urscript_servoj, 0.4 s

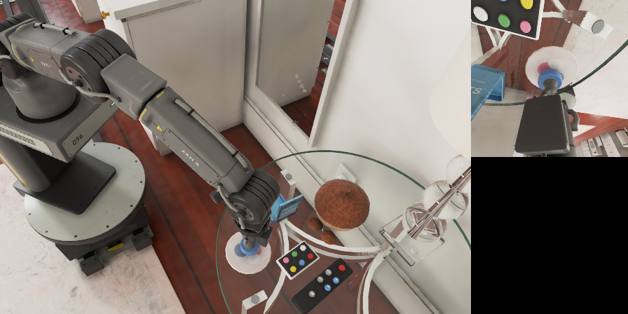R joints 12 69 4 51 -4 61 -6, 693 -115 32, 0 0 -100, -4 -100 0, 0. Torso joints 273. Base. Camera 790 -421 741, -25 57 -78, 91 41 1
servoj([0.2097, 1.1956, 0.0678, 0.8893, -0.0711, 1.0577, -0.1058])
rq_move(255)
set_torso([0.273])
set_base([0.000, 0.000, 0.0000])

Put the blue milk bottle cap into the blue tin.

servoj([0.1046, 1.1092, 0.0682, 0.9634, -0.0702, 1.0730, -0.0085])
